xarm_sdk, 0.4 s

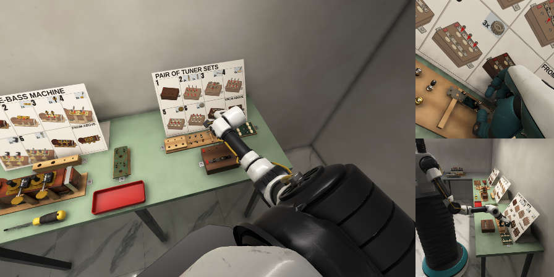R 511 -479 33, 7 -3 -100, 92 -39 8, 12, tips 18 28 107, 17 66 108, 6 44 74, -9 41 66, -21 39 59. Base. Head -38 52. Camera 51 -52 747, 49 -38 -78, -62 -79 0
arm.set_servo_cartesian([511.4, -479.4, 33.4, 175.5, 0.0, 67.2])
arm.set_gripper_position(102)
arm.move_thumb(17.6, 28.2, 106.6)
arm.move_index(17.3, 65.9, 108.3)
arm.move_middle(6.4, 43.6, 73.7)
arm.move_ring(-9.5, 40.6, 65.6)
arm.move_little(-21.3, 39.2, 59.4)
base.move(0.0, 0.0, 0.0)
head.move(-38.2, 51.5)

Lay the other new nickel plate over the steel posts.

arm.set_servo_cartesian([512.6, -480.7, 13.3, 175.1, 0.2, 67.2])
arm.set_gripper_position(107)
arm.move_thumb(17.3, 28.2, 106.8)
arm.move_index(17.5, 64.9, 108.3)
arm.move_middle(6.4, 43.7, 73.6)
arm.move_ring(-9.5, 40.6, 65.7)
arm.move_little(-20.9, 39.0, 58.6)
base.move(0.0, -0.1, 0.0)
